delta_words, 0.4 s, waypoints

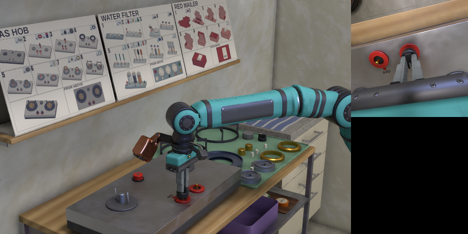R 19 704 1440, 0 100 0, -56 0 -83, 11. Camera 831, 0 31 95, 100 0 0

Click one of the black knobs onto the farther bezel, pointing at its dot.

R down 11 near 1 close 11
